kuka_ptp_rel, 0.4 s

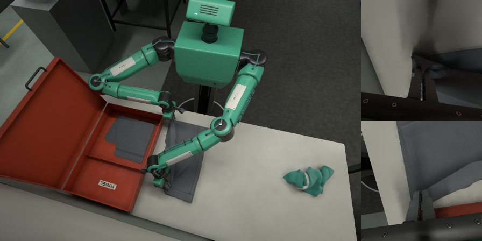R joints 78 49 -98 141 -110 77 4, 342 -138 902, 1 16 -99, 100 0 1, 4. L joints 83 -11 -109 45 72 -80 -32, 736 -65 857, 30 32 -90, -95 12 -28, 4. Torso joints 644. Base. Camera 839 83 1944, -43 -15 -89, -26 97 -4

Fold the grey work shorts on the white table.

R: PTP_REL {A1 -3.84, A2 2.47, A3 -3.23, A4 -2.08, A5 -5.45, A6 -1.45, A7 -3.33}
R: GRIP(5.7)
L: PTP_REL {A1 -1.68, A2 -2.34, A3 -2.23, A4 -2.04, A5 -2.91, A6 0.63, A7 0.94}
L: GRIP(0.0)
